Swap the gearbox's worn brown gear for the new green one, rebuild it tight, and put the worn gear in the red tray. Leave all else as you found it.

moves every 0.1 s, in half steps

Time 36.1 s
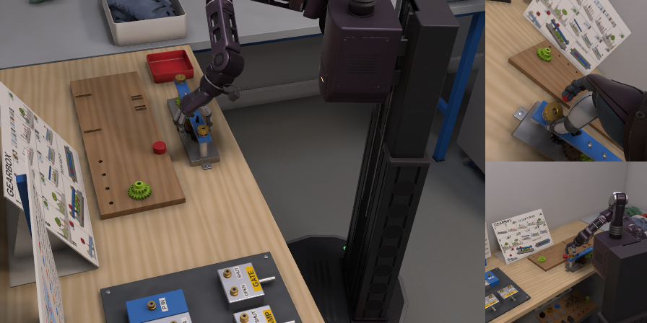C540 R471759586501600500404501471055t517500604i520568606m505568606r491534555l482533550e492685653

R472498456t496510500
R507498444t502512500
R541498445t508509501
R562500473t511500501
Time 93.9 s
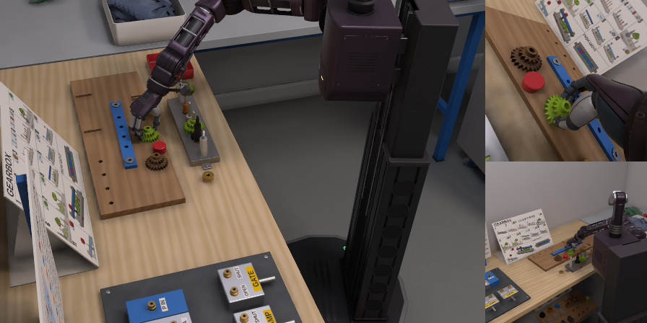C540 R439775602500600500423500436034t512515604i520561605m505561605r491534555l482533549e495702664

R499496498t501510498i499495499m500496499
R501492497t501511498i500494499m500495499r500500498l500500498
R504486498500502500500t501512498m500494499r500500498l500500498
R511474504500510500500t501513498i499493499r500500498
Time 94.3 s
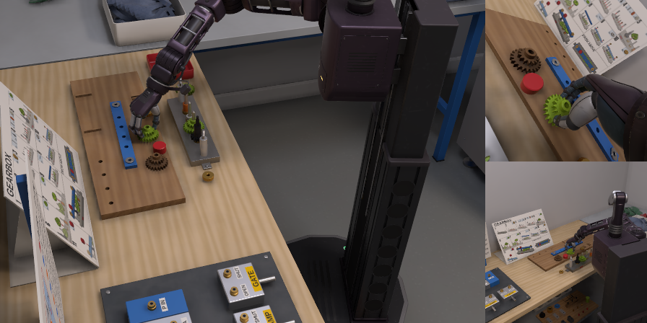C540 R439773602500600500423500437031t513516604i521561605m505559605r492534552l482533547e495702664

R521460512500518500500t501514497i498491498m500494498r500500498l500500498
R542442522500522500500t501516497i498490498m500494498r500500498
R558430534500522500500
R571422542500522500500t501518496i499489497m500493498r500501498l501501498
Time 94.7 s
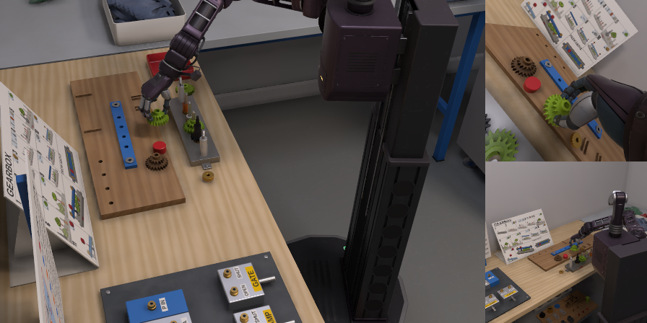C540 R448761608500600500414499449030t512517604i520561605m505559605r492534550l482533545e499696673

R577428546500522500500
R582442548502522499500
R583458549501522497500i498489498r500501498l500501499
R565496540501522497500
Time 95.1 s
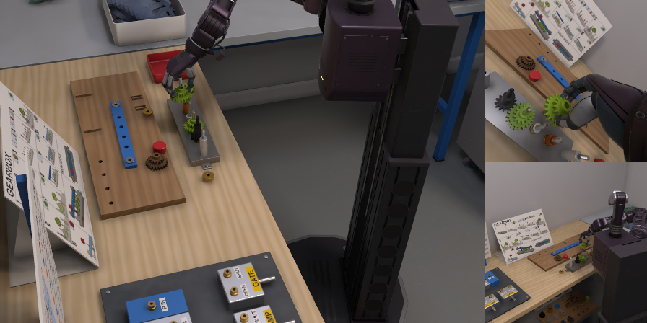C540 R464750618499600500407499463030t512517604i521561605m505559605r492535548l482535543e509691687

R542528524501520497500
R519532509501512497500
Rt502513498i499492498m500495499r500501499
hold
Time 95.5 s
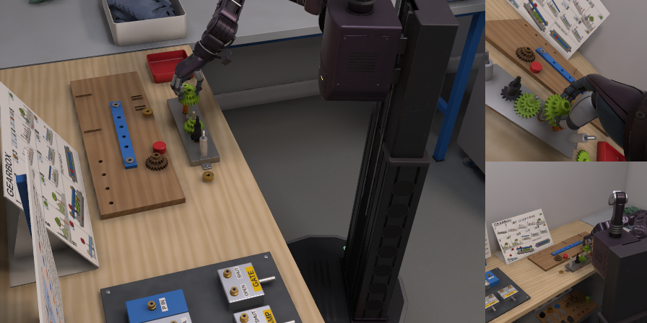C540 R467755620500600500405500470030t512516604i520561605m505559605r492536547l482535543e512694689

hold
R502504499500494500500t502514497
R500508500501488502500
R500510500501490502500
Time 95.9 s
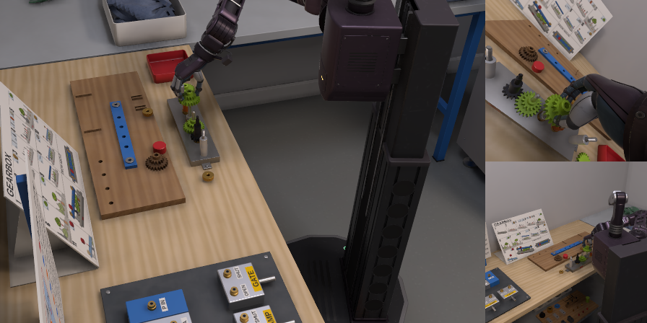C540 R467756620500600500406500465030t512516605i521561605m505559605r492536547l482535543e512694690

R501510497
R501512497
R501516497
R502522499
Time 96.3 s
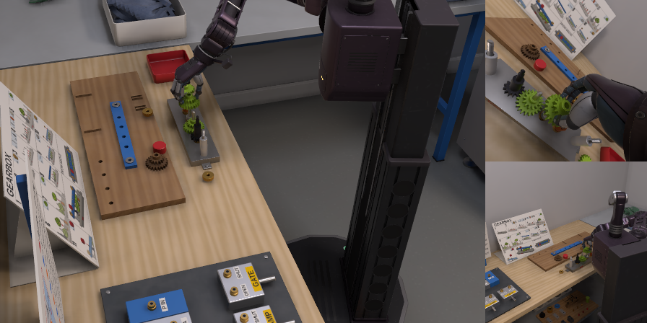C540 R467759620500600500406500465030t512517604i521561605m505559605r492536547l482535543e512696690

R502526499
R501532497
R501536497e495514494
R501532497
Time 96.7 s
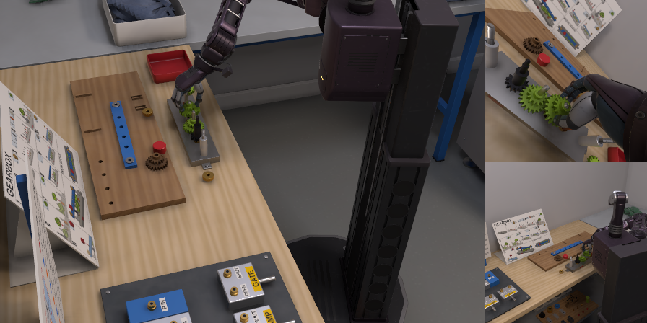C540 R467766620500600500406500465030t512517604i521561605m505559605r492536547l482535543e511699689

R502522499
R502514499
R502508499
hold
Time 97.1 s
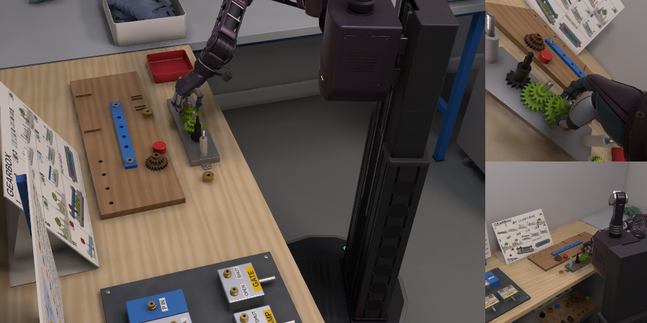C540 R467769620500600500406500465030t512516604i521561605m505559605r492536547l482535543e511701688

hold
Rt502511498i499493499m500496499
R501500497t501504500i499498500m500499500
R501498497t500499500i500501500m500501500
R501494497t500497500i500503500m500503500
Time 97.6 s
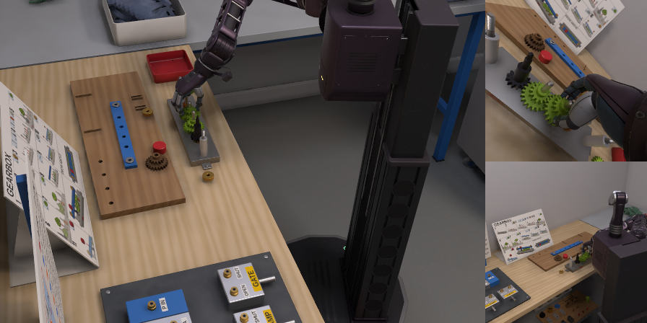C540 R467769620500600500406500465033t512515605i521562606m505560605r492536547l482535543e511701688

R502474499t500495500i500505500m500505500
R501452502t500484499i500517499m500519499r500499504l500498502
R499442522t500481500i500520500m500522500r500499503l501498503
R494442545t500485500i499515500r500498506l500499505
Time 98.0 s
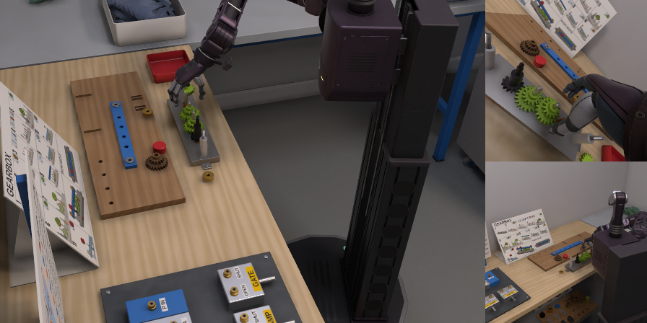C540 R467760623499600500406500465069t512498605i521581606m505579605r492535550l482533545e513696691

R490446569500502500500t500494500r500500503l500499503
R489450585500504500500m500502500r500500503
R491460593r500500502l500500501
R490470595502502499500l500500501
